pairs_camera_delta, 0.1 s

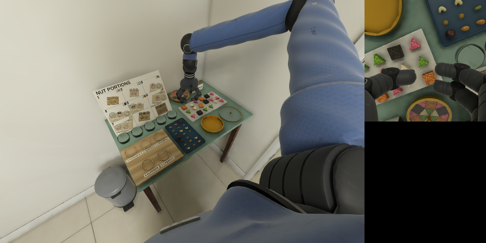R 43 -136 946, 1 68 73, -99 13 -11, 26, tips 0 -25 158, 15 24 160, -15 24 160. Base. Camera 1539, 0 -67 -74

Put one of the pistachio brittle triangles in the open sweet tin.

position x=+11 y=+11 z=+30 rotation rx=+0.7 ry=+0.0 rz=+0.0 grip=+1 thumb thumb_x=+0 thumb_y=+0 thumb_z=+0 index index_x=+0 index_y=+1 index_z=+0 middle middle_x=+0 middle_y=+1 middle_z=+0 | base forward=+0 left=+0 turn_left=+0.0
